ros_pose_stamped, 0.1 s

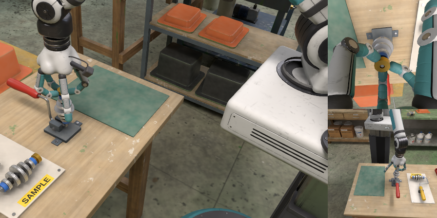R 588 274 150, 0 0 -100, 79 62 0, 23, tips 0 -19 132, 99 -32 141, 12 15 132, -11 16 132, -94 -31 143. Base. Camera 27 708 709, 37 -66 -65, -81 -57 12
pose: {position: {x: 0.5881, y: 0.2736, z: 0.1499}, orientation: {x: -0.439, y: -0.899, z: 0.000, w: 0.000}}
gripper: {position: 0.0225}
thumb: {thumb_x: 0.0000, thumb_y: -0.0190, thumb_z: 0.1319}
index: {index_x: 0.0989, index_y: -0.0321, index_z: 0.1407}
middle: {middle_x: 0.0118, middle_y: 0.0153, middle_z: 0.1323}
ring: {ring_x: -0.0107, ring_y: 0.0162, ring_z: 0.1322}
little: {little_x: -0.0942, little_y: -0.0305, little_z: 0.1433}
base: {forward: 0.0000, left: 0.0000, turn_left: 0.000}

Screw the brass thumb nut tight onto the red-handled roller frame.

pose: {position: {x: 0.5882, y: 0.2734, z: 0.1498}, orientation: {x: -0.633, y: -0.774, z: 0.001, w: 0.000}}
gripper: {position: 0.0076}
thumb: {thumb_x: 0.0000, thumb_y: -0.0137, thumb_z: 0.1288}
index: {index_x: 0.0994, index_y: -0.0314, index_z: 0.1403}
middle: {middle_x: 0.0078, middle_y: 0.0108, middle_z: 0.1290}
ring: {ring_x: -0.0081, ring_y: 0.0105, ring_z: 0.1289}
little: {little_x: -0.0934, little_y: -0.0302, little_z: 0.1438}
base: {forward: 0.0001, left: 0.0000, turn_left: 0.000}
